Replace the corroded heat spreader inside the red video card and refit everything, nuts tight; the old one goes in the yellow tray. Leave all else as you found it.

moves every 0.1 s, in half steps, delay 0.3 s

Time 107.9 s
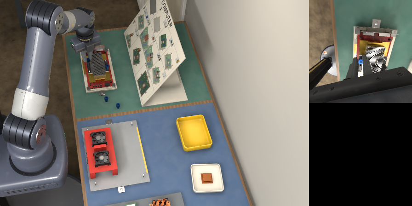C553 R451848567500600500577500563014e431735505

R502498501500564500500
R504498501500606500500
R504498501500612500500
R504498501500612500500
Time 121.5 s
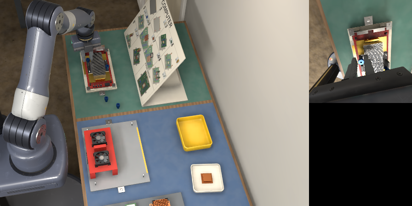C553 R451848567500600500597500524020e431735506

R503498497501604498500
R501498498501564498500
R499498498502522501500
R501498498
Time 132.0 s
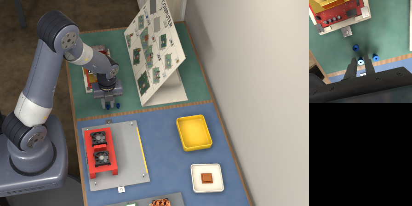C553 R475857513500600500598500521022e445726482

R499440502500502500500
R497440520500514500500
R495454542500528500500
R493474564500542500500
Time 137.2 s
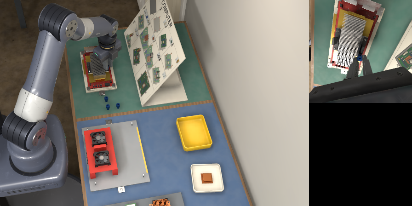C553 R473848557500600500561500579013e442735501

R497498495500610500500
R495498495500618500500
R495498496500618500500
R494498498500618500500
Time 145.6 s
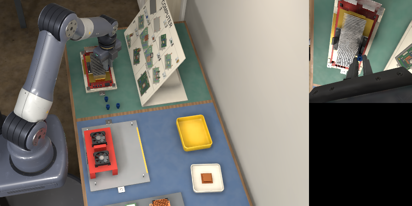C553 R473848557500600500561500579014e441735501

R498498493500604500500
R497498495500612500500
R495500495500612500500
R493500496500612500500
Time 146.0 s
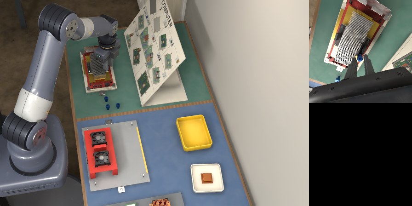C553 R473848557500600500564500577020e442735501

R494500498500610500500
R496498499500612500500
R496498499500612500500
R496498499500604500500
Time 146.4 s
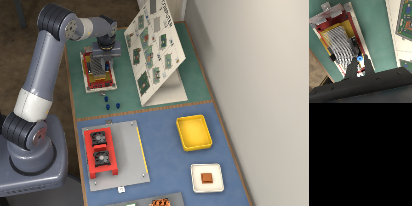C553 R472848557500600500599500514020e441735501

R496498499500566500500
hold
hold
R501500498500500500500
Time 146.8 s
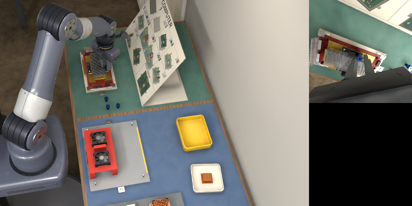C553 R471848557500600500573500432020e441735501

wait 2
R501498498500452500491
R503498497500406500500
R503498497500390500500
R505498497500388500500
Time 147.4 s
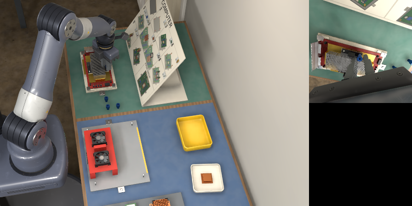C553 R471849557500600500570500429020e441735501

R504498499500388500496
R504498499502388501500
R504498499502390501500
R504498501500390500500
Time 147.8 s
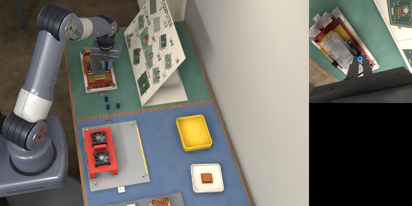C553 R472848557500600500600500498013e441735501

R504498501501388498500
R502498501501404498510
R501498498500484500507
R497498495500572500500
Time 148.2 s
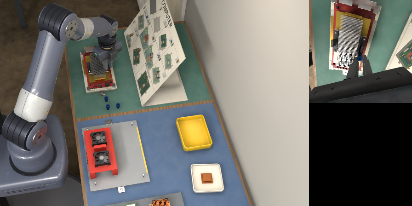C553 R473848557500600500567500574013e442735501

R497500495500610500500
R495500495500618500500
R495500496500620500500
R494498498500618500500
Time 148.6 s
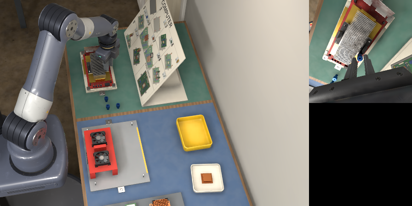C553 R473848557500600500548500588020e442735501

R494498498500618500500
R494498498500618500500
R496498499500618500500
R496498499500602500491
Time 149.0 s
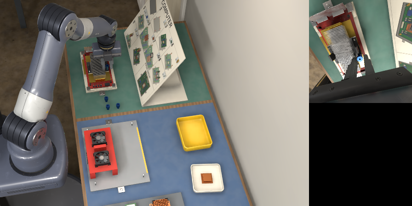C553 R472849557500600500600500507020e441735501

R498498499500518500500
R501498496500430500500
R505500497500390500495
R505500497500382500500
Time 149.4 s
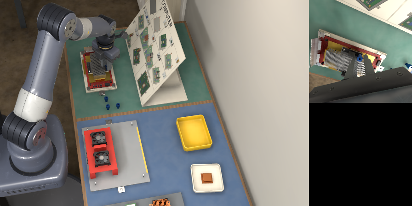C553 R471848557500600500571500430019e441735501

R504500499500380500500
R504500499500382500500
R504500501502382501500
R504500501502382501500
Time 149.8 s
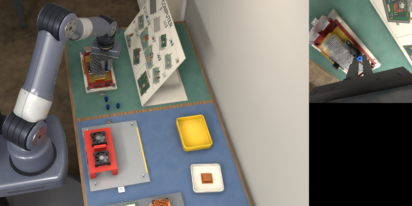C553 R472848557500600500600500490014e441735501

R503500503500382500500
R501500502500398500510
R500500500500482500506
R497498495500570500500
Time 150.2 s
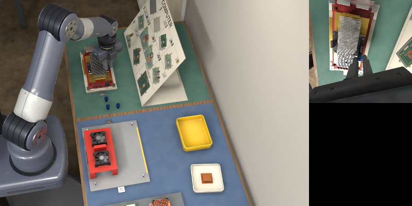C553 R473848557500600500570500571014e441735501

R495498495501610498500
R495498495501618498500
R495498495500616500500
R497498497500618500500
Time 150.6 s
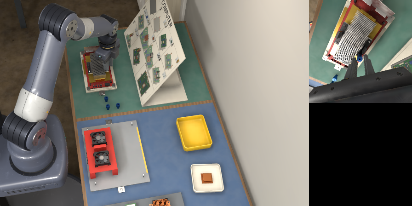C553 R473849557500600500557500582020e442735501

R496498499500618500500
R494500498500618500500
R494500498500618500500
R496498501500600500491
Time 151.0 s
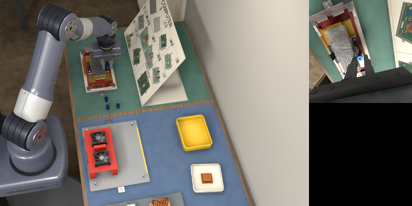C553 R472848557500600500600500507020e441735501

R498498499502518501500
R503498497502430501500
R504498495500390500500
R505498497500382500500
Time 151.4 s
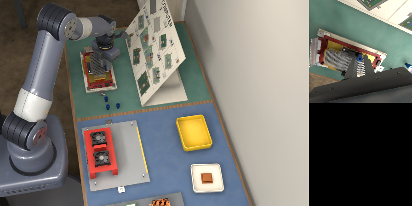C553 R471848557500600500571500430018e441735501

R505498497500380500497
R504498499500382500497
R504500499500384500497
R504500501500382500497
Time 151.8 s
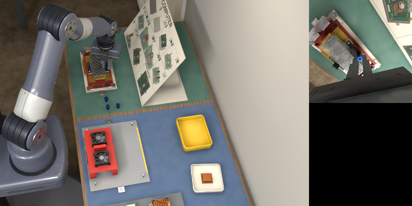C553 R472848557500600500600500490013e441735501

R504500501500380500497
R501500502500396500507
R501500498500478500500
R499500496501566498500
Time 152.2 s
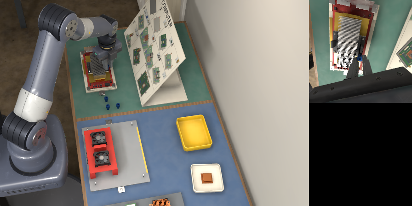C553 R473848557500600500570500571013e442735501

R497498495501604498500
R495496495502612501500
R495498496502612501500
R495498496500612500500
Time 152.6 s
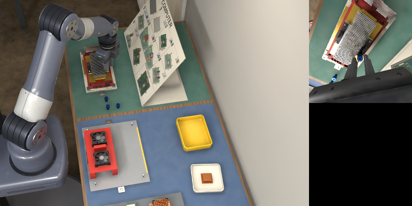C553 R473849557500600500555500583020e442735501

R494500498500612500500
R494498498500612500500
R496498499500610500500
R496498499500604500500
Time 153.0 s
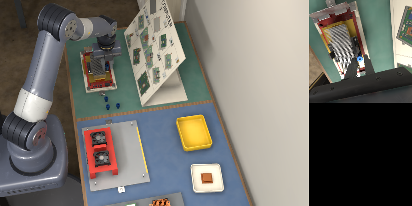C553 R472848557500600500599500513020e441735500

R498500499500564500500
hold
hold
R499498498500500500500
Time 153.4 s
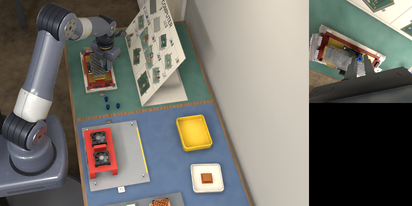C553 R472848557500600500577500437020e441734501

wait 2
R501498498500452500491
R503498497502406501500
R505498497502390501500
R505498497500390500496
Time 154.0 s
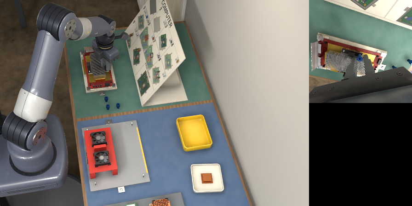C553 R471849557500600500571500429020e440735501

R504498499500388500500
R504498499500388500500
R504498501500388500500
R504498501500390500500
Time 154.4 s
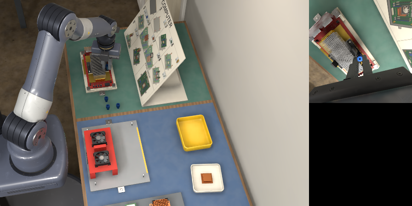C553 R472848557500600500600500498013e441735500

R501498502500388500500
R501498502500404500510
R500498500502486501507
R497500495500570500500
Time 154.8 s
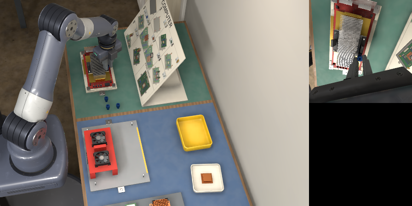C553 R473848557500600500568500574013e442735501

R496500493500610500500
R495498495501618498500
R495498496500618500500
R495498496500618500500
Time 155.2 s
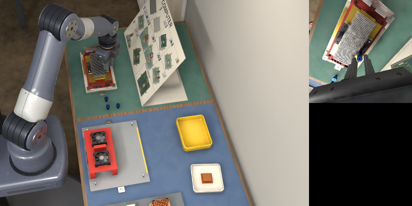C553 R473848557500600500557500582020e442735501

R495500496500618500500
R494498498500620500500
R496498501500618500500
R498498501500600500491
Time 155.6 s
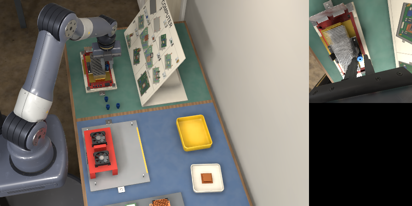C553 R472848557500600500598500518020e441735501

R499500498500518500500
R501500496500430500500
R504500495500390500495
R503500497500382500500
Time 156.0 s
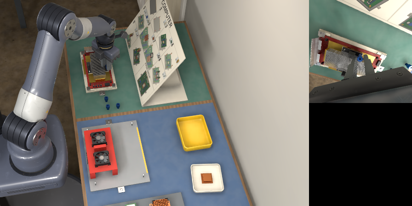C553 R471848557500600500571500430017e441735501

R505500497500382500500
R504500499500382500500
R504500499500382500500
R504500501500382500500
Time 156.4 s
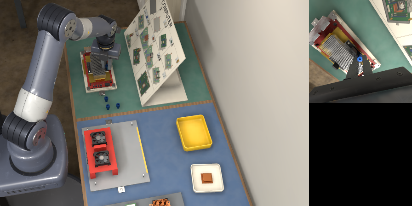C553 R472848557500600500598500479014e441735501

R504500501500382500500
R502500501500398500510
R501500498500482500506
R499498496500570500500
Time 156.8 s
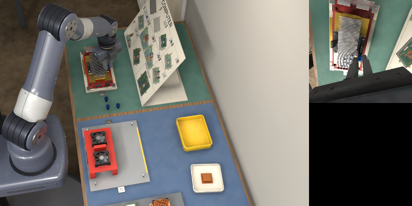C553 R473848557500600500570500572014e441735501

R497498495500610500500
R495498496500618500500
R495498496500618500500
R495498496500618500500
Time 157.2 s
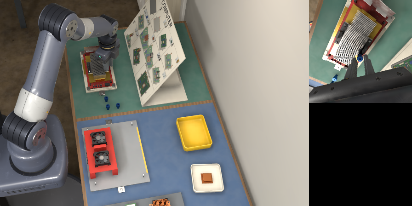C553 R473849557500600500557500582020e442735501

R494498498500616500500
R494498498500618500500
R496498499500618500500
R496500501500600500491
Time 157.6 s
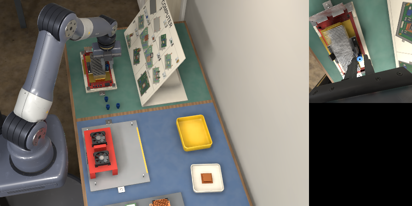C553 R472848557500600500600500507020e441735501

R498500499500518500500
R503498497500430500500
R503498497500390500500
R505498497500382500500
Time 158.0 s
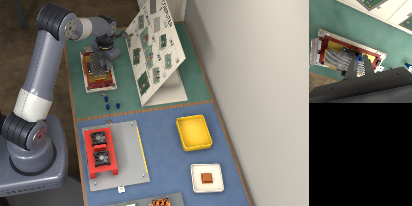C553 R471848557500600500571500430015e441735501

R504498499500382500497
R504498499502384501497
R504498501502380501497
R504498501500380500497
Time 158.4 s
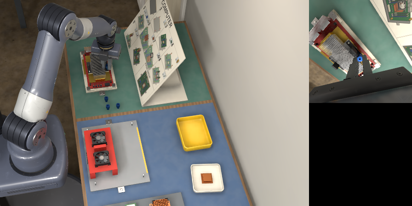C553 R472848557500600500600500491013e441735501

R503498503500380500497
R501498502500398500507
R500498500500480500500
R497498495500566500500
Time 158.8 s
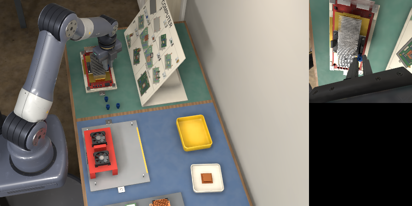C553 R473848557500600500577500564013e442735501

R498500493501604498500
R497498495501610498500
R495498496500610500500
R495500496500612500500
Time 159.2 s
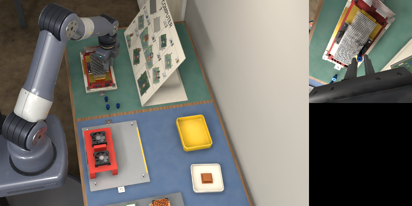C553 R473848557500600500556500583020e442735501

R495500496500614500500
R494498498500612500500
R494498498500610500500
R496498501500604500500
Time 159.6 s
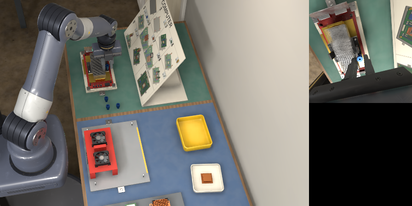C553 R472848557500600500599500513020e441735501

R498498499500564500500
R499500498500522500500
R499500498
hold
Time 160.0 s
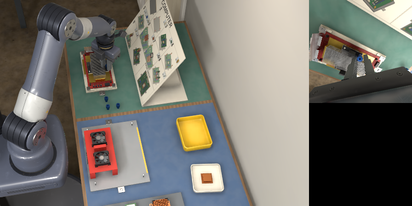C553 R471848557500600500577500436020e441735501

R501498498502492501491
R503498497502454501500
R503498497500412500500
R503498497501392498500
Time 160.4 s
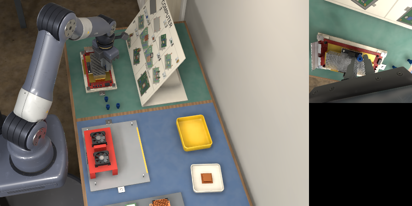C553 R471849557500600500570500429020e441735501

R505498497500388500500
R504498499500388500500
R504498499500388500495
R504498501500388500500
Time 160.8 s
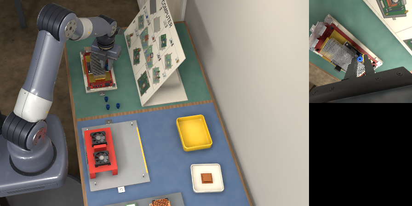C553 R472848557500600500597500477019e441735501

R504498501502388501500
R501500502502390501500
R501500502500404500510
R500500500501484498506
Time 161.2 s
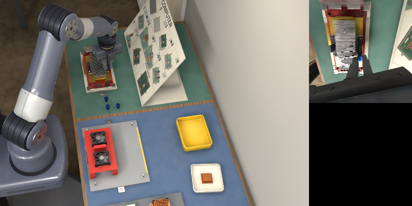C553 R473848557500600500581500558014e441735501

R497498495501572498500
R496496493500610500500
R495498495500618500500
R495500496500618500500
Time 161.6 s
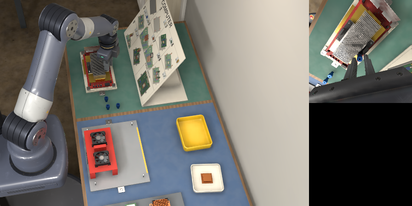C553 R473849558500600500540500592023e442735501

R495500496500616500500
R495498496500618500500
R496498499500618500500
R496498501500618500500
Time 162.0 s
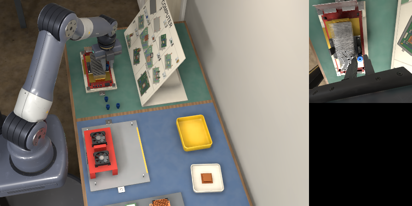C553 R473848557500600500596500529020e441735501

R496500501500602500491
R498498499500520500500
R503498497500430500500
R505498497502390501500
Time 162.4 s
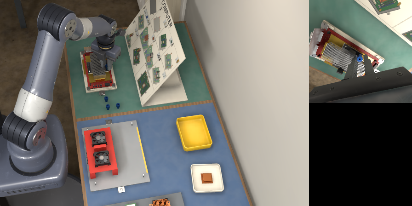C553 R472848557500600500583500444020e441735501

R505498497502384501500
R504498499501382498497
R504498499501380498497
R504498501500382500497
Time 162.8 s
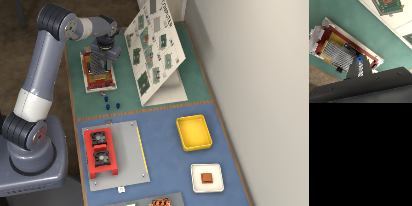C553 R472848557500600500595500469013e441735501

R504498501500382500497
R503498503502382501497
R501500502502396501507
R501500498500480500500
